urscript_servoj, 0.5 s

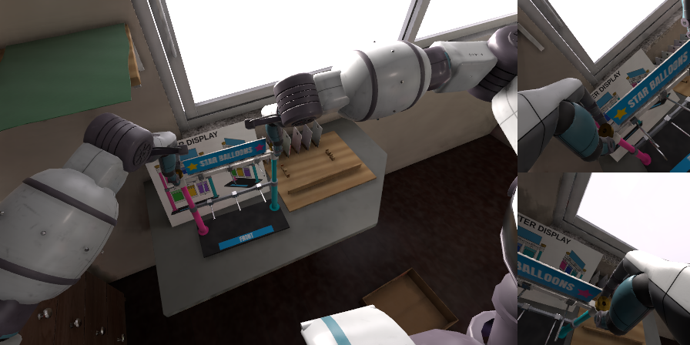R joints 130 16 -91 110 65 -91 95, 654 151 340, 0 0 -100, 100 -2 0, 13, tips 19 33 153, 23 80 155, 9 55 87. L joints 103 87 -61 122 77 -71 34, 617 434 342, -1 0 -100, -100 7 1, 12, tips 24 -34 154, 23 -80 155, 9 -54 87. Torso joints 428. Base. Camera 132 279 865, 63 -9 -77, -20 -98 -5
servoj([2.2720, 0.2873, -1.5863, 1.9269, 1.1363, -1.5947, 1.6528]) # right
rq_move(226) # right
set_thumb([0.019, 0.033, 0.153]) # right
set_index([0.023, 0.080, 0.155]) # right
set_middle([0.009, 0.055, 0.087]) # right
servoj([1.7947, 1.5108, -1.0715, 2.1372, 1.3372, -1.2377, 0.5889]) # left
rq_move(228) # left
set_thumb([0.024, -0.034, 0.154]) # left
set_index([0.023, -0.080, 0.155]) # left
set_middle([0.009, -0.054, 0.087]) # left
set_torso([0.428])
set_base([0.000, 0.000, 0.0000])

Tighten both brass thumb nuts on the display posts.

servoj([2.2121, 0.4356, -1.5415, 1.9054, 1.3262, -1.1115, 0.7193]) # right
rq_move(221) # right
set_thumb([0.020, 0.032, 0.152]) # right
set_index([0.023, 0.083, 0.155]) # right
set_middle([0.009, 0.055, 0.089]) # right
servoj([1.8636, 1.3351, -1.1208, 2.2034, 1.0258, -1.8198, 1.5032]) # left
rq_move(220) # left
set_thumb([0.022, -0.033, 0.153]) # left
set_index([0.023, -0.082, 0.155]) # left
set_middle([0.009, -0.054, 0.090]) # left
set_base([0.000, 0.000, 0.0001])
